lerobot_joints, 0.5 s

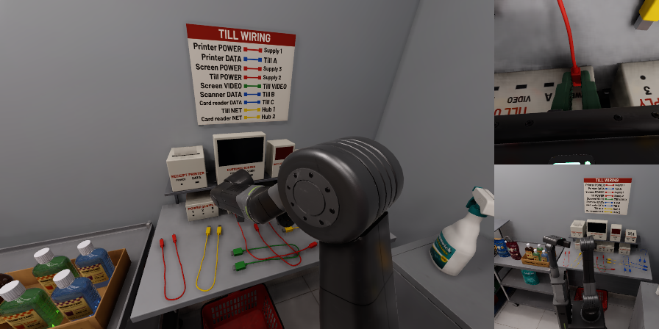R joints -94 30 84 -15 38 27, 117 602 960, 13 49 -86, -97 25 0, 11. Torso joints 350. Base. Head 60 24. Camera -124 81 1426, 46 79 -41, 86 -51 0
{"j1.pos": -93.8, "j2.pos": 30.0, "j3.pos": 83.6, "j4.pos": -14.8, "j5.pos": 38.0, "j6.pos": 27.5, "grip.pos": 10, "t1.pos": 349.9, "forward.pos": 0.0, "left.pos": 0.0, "turn_left.pos": 0.0, "pan.pos": 59.6, "tilt.pos": 24.0}

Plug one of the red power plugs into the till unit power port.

{"j1.pos": -93.9, "j2.pos": 29.8, "j3.pos": 83.9, "j4.pos": -15.0, "j5.pos": 37.8, "j6.pos": 27.7, "grip.pos": 20, "t1.pos": 350.0, "forward.pos": 0.0, "left.pos": 0.2, "turn_left.pos": 0.0, "pan.pos": 59.5, "tilt.pos": 24.1}
